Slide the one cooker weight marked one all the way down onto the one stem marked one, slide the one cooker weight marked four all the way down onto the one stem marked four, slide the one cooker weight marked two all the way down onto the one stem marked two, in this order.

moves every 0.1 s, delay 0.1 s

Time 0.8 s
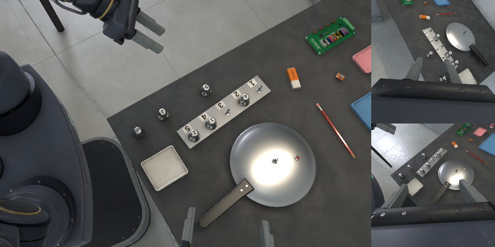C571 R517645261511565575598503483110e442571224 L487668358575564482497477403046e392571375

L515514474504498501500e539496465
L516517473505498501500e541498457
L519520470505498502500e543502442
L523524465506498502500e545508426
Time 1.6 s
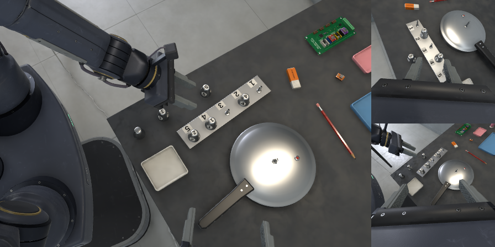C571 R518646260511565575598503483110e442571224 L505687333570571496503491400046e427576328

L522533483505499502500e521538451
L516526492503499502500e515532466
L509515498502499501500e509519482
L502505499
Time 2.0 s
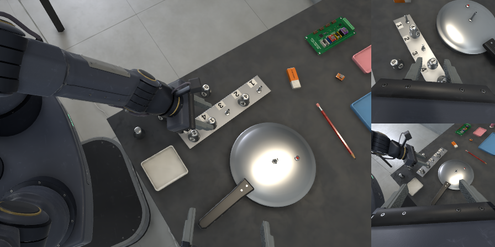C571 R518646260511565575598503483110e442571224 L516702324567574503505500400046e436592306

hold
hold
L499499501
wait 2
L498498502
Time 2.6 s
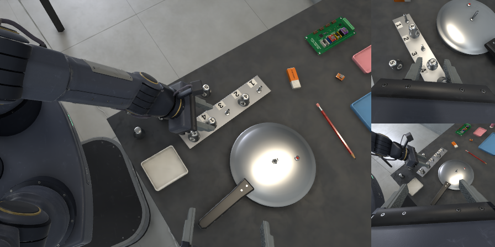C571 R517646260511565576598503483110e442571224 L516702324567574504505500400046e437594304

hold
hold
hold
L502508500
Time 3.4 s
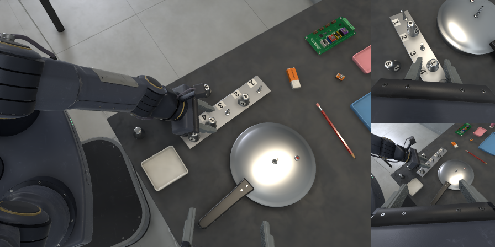C571 R518646260511565576598503483110e442571224 L518708325567574504505500400046e440599300

L501509501e504513492
L500504501e502507495
hold
L499499500
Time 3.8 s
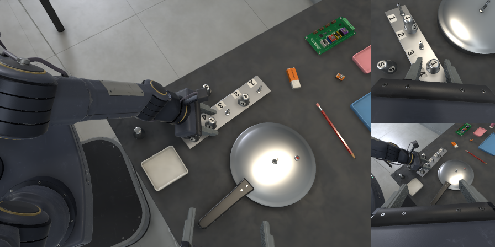C571 R517646260511565575598503483110e442571224 L519712325567574504505500400046e442605296

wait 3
L499499501500500500460
L499499501500500500460
L499499500500500500460
L499500500500500500461
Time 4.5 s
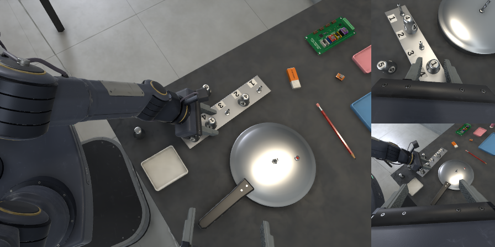C571 R517646260511565576598503483110e442571224 L520712325567574504505500400039e442605297

hold
hold
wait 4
L499491501e496495501
L499483501e491489502
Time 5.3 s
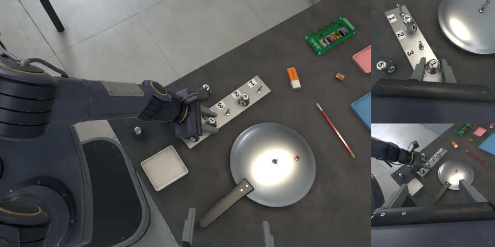C571 R518646260511565576598503483110e442571224 L520712325567574504505500400031e442605296

L498477501e489485503
L500476501e490483506
L507478506
L515482512
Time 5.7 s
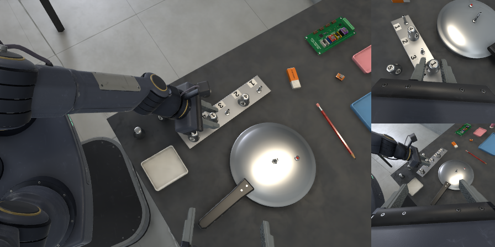C571 R517645260511565576598503483110e442571224 L520704325567574504505500400031e438599298

L527488521
L535495526
L538499528
L539498529
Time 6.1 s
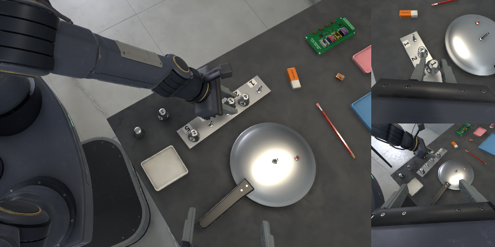C571 R518646260511565576598503483110e442571224 L533699334567574504505500400031e445595314

L539499529
L536500527
L529505523
L519510516
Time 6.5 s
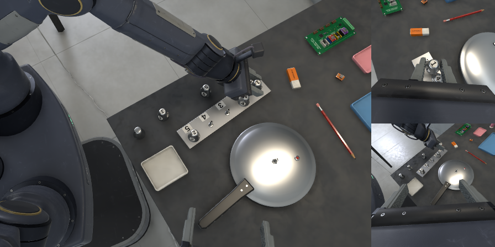C571 R518646260511565576598503483110e442571224 L548700345567574504505501400031e455599342

L509511506
L502508501
hold
L498501500
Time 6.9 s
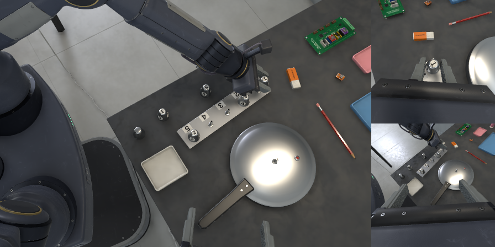C571 R518646260511565576598503483110e442571224 L554704350567574504505500400031e459604350

L498500500
hold
hold
L498500500
L498502500
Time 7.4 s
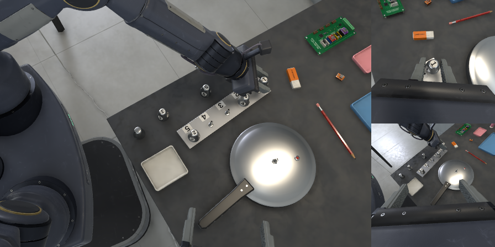C571 R517646260511565576598503483110e442571224 L553705350567574504505500400031e459605349

L499505500
L499507500
L499510500
L498513500
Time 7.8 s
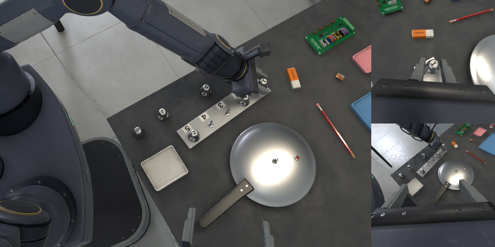C571 R517646260511565576598503483110e442571224 L553707350567574504505500400031e460606347

L499510501500500499500
L499507501
L499504500
hold
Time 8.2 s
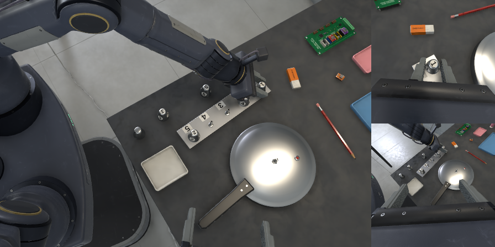C571 R518646260511565576598503483110e442571224 L553712349567574503505500400031e462610341

hold
L498500501500500500512
hold
hold
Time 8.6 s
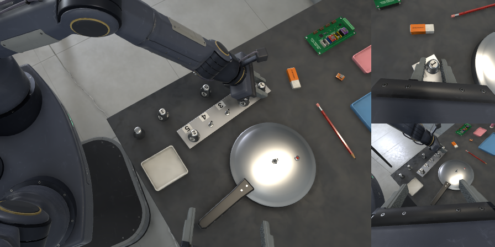C571 R517646260511565576598503483110e442571224 L554712350567574504505500400031e462610340

hold
hold
L499499500
hold
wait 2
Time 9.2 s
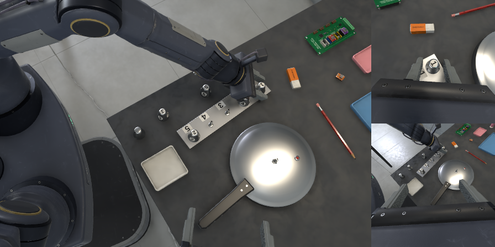C571 R517646260511565576598503483110e442571224 L553712350567574504505500400043e462610340

hold
hold
L498499500
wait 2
L499500500
hold
L498497500500500500503
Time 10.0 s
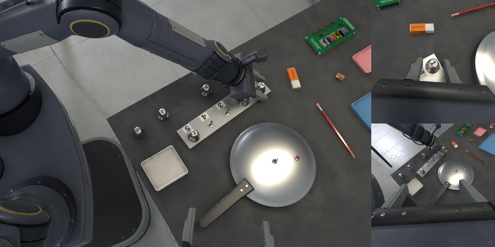C571 R517646260511565576598503483110e442571224 L553713349567574504505500400043e462610340

L497484501
L495471500
L491467498500502500500
L486470494500504500500
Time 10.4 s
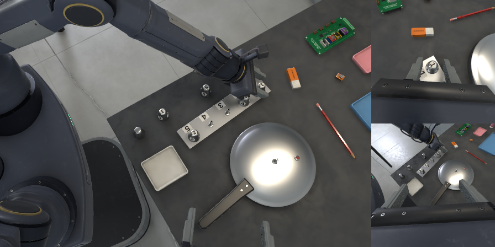C571 R518646260511565576598503483110e442571224 L553706349567574504505500400043e460605344

L475483487500505501500
L466495480500505501500
L471506483500504500500
L482512490500502500500
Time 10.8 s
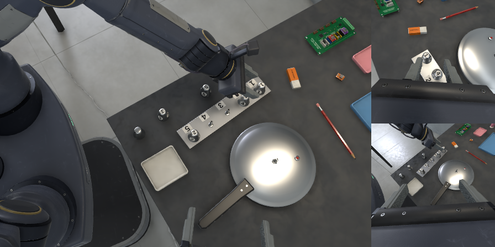C571 R517646261511565575598503483110e442571224 L543699344567574499498500400046e453595340

L492510498
L497504501
hold
hold
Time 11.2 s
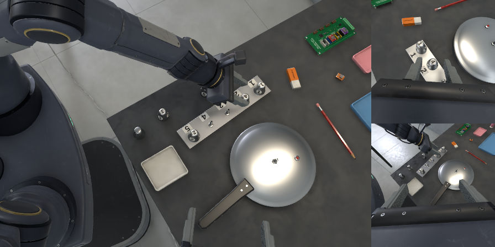C571 R518646260511565575598503483110e442571224 L539702341567574498497500400046e452597329

L502506500
L505514500
L506519500
L505518500
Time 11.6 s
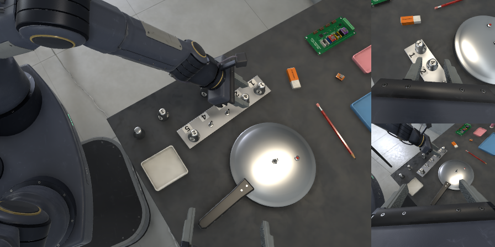C571 R517646260511565576598503483110e442571224 L540705341567575498497500400046e454600327

L503514500
L502509500
L500504500
L499501501500501500500
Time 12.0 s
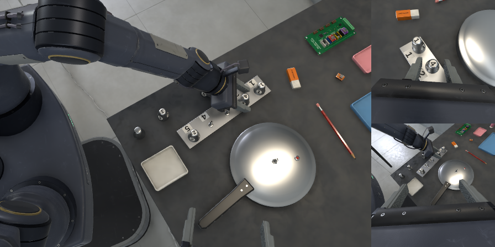C571 R518646260511565575598503483110e442571224 L542712341567575498497500400046e458606325

hold
hold
L498499500500500500460
L498499500500500500460
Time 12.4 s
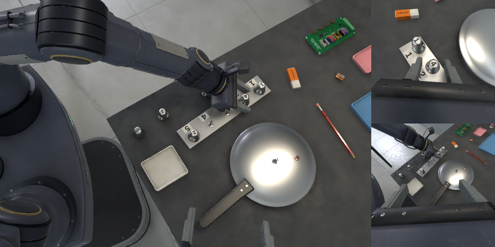C571 R517646260511565576598503483110e442571224 L542712341567575497496500400046e458607325

L499499500500500499460
L499499500500500499460
L499500500500500500468
hold
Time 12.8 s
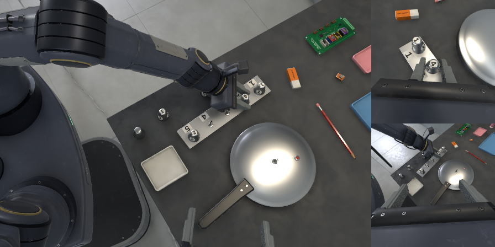C571 R517646260511565576598503483110e442571224 L542712341567574498496500400031e458607324

hold
hold
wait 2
L499491500
L499483501
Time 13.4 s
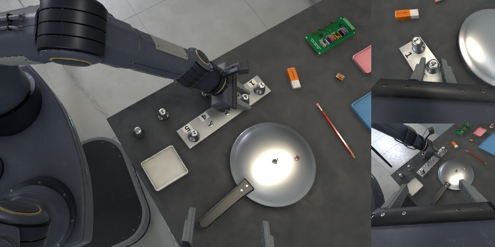C571 R518646260511565576598503483110e442571224 L542712341567574498496500400031e458607324

L499477501
L497477499
L492478496499499500500
L484482491499498500500
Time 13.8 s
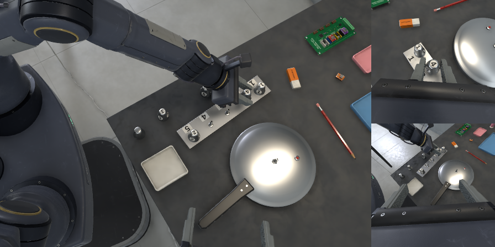C571 R517646260511565576598503483110e442571224 L542703340567574498496500400031e455599330

L474489482500497500500
L466495476501497500500
L463498475500496500500
L464501477500496500500
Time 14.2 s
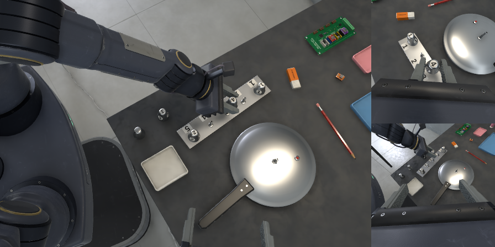C571 R517646260511565576598503483110e442571224 L530699332567575500500500400031e446594318

L471508482500497500500
L482512489500498500500
L490512495
L496508499
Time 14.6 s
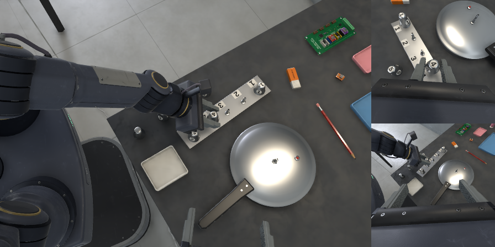C571 R517646260511565576598503483110e442571224 L520702325567575503504500400031e438597301

hold
hold
L499499500
hold
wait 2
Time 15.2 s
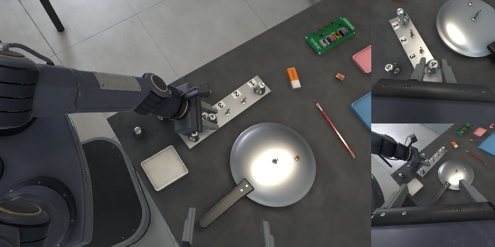C571 R517646260511565576598503483110e442571224 L519705324566575503505500400031e438599298

L499500501500500499500
L500502501
L499505501
L499507501
L499510501
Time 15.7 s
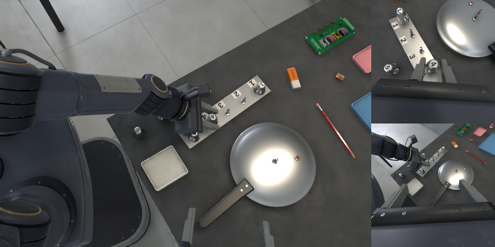C571 R517646260511565576598503483110e442571224 L520706324567574503505500400031e439601297

L499512500
L499511500
L498508500
L498504501
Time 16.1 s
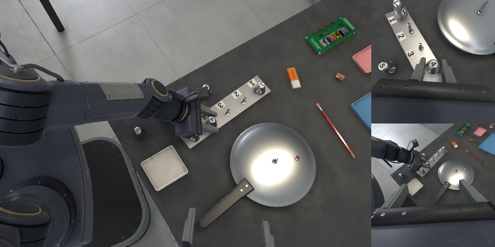C571 R518646260511565576598503483110e442571224 L520711324567574503505500400031e441607294

hold
L499500501
hold
L499500501500499500512
hold
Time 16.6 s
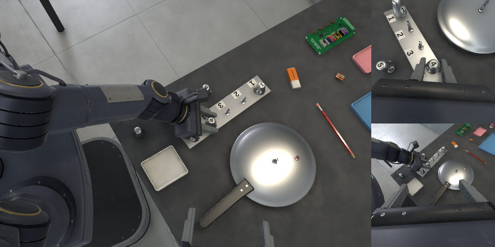C571 R517646260511565576598503483110e442571224 L520712324567574503504500400031e441608293

hold
hold
hold
hold
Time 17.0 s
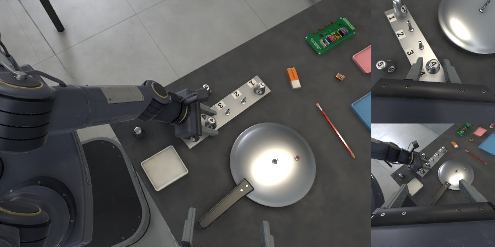C571 R517646260511565576598503483110e442571224 L520712325567574503505500400043e441608293

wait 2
L498485500500500500503
L496470500500501500500
L495463499500505499500
L493465498500508498500
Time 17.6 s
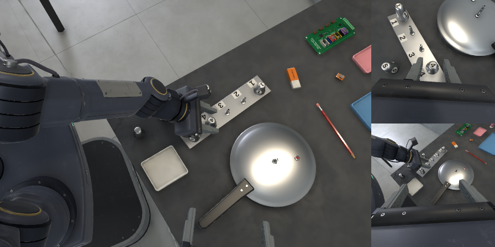C571 R518646260511565576598503483110e442571224 L519706324567574503505500400043e439602296

L484473492500509498500
L474485487500509498500
L471498485499510498500
L473509487499509498500
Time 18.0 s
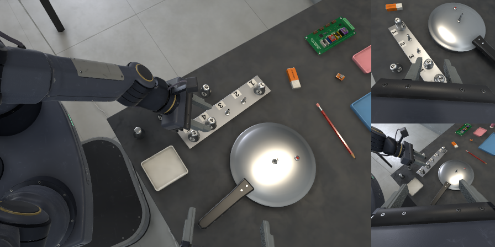C571 R517646260511565576598503483110e442571224 L513695321569572494492500400046e430591299

L482516492500507498500
L491518496500506498500
L497512499500504499500
hold
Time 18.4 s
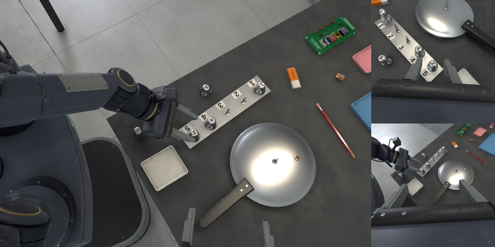C571 R517646260511565576598503483110e442571224 L505700317570570487481500402046e429598291

hold
hold
L502507499
L505515498
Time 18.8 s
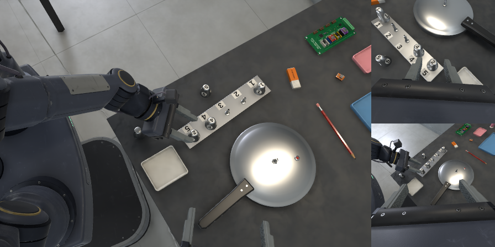C571 R517646260511565576598503483110e442571224 L505702316570570485479500402046e430599291

L505519499
L505518500
L503514499
L501510500
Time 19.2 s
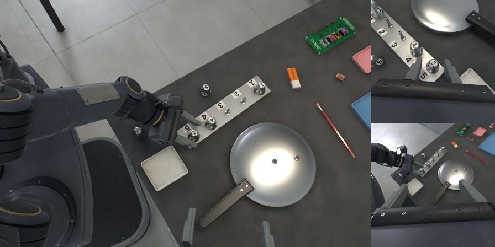C571 R518646260511565575598503483110e442571224 L508710316570570485479500402046e435606289

L500504500
hold
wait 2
L499499501500500500460
L499499501500500500460
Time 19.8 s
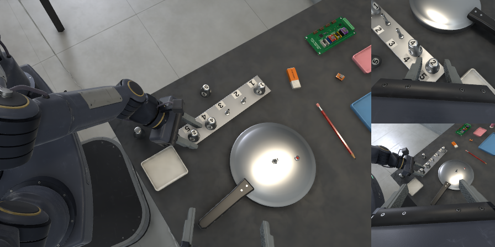C571 R517646260511565576598503483110e442571224 L508712315570570485479500402046e436609288

L499499501500500500460
L499499500500500499460
L499499500499500499468
hold
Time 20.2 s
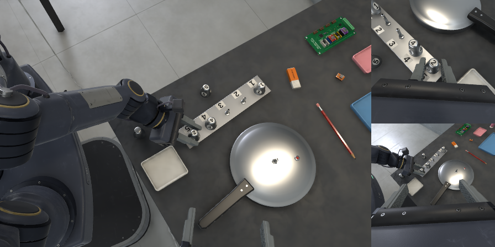C571 R517646260511565576598503483110e442571224 L508712316570570485479500402031e436609288

L499499501500500500500
hold
hold
L499491500
